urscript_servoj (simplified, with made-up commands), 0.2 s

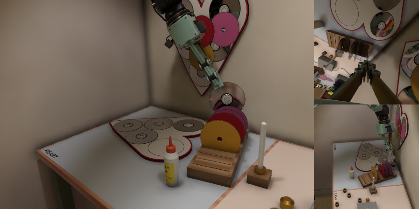R joints -18 51 88 137 -51 113, 916 101 197, 15 -50 -85, 91 41 -8, 0. Torso joints 230. Camera 192 -330 411, 67 67 -32, 69 -72 -6
servoj([-0.3144, 0.8947, 1.5300, 2.3939, -0.8844, 1.9751])
rq_move(255)
set_torso([0.230])

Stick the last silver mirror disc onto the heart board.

servoj([-0.3559, 0.8931, 1.5612, 2.3077, -0.8888, 1.9229])
